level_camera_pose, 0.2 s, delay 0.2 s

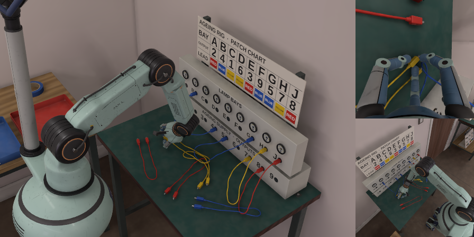R -55 1310 1498, -36 76 54, 33 -44 83, 23, tips 0 -18 145, 18 10 146, -17 11 147. Base. Camera 2090, 0 63 78, 100 0 0
R486827624464576554533456583023t500500500i500500500m500500500 B500500500

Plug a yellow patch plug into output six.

R486830625465576555533456583016t500502501i496498500m504497500
